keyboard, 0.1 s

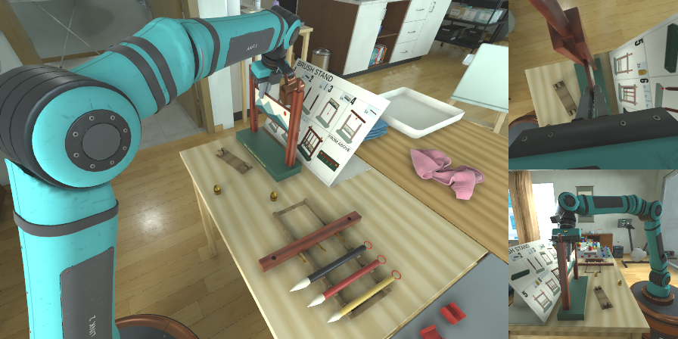R 29 359 779, -17 94 30, 86 0 50, 5. Camera 571, 0 67 74, 100 1 0

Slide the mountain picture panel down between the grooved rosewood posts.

> f12 x5
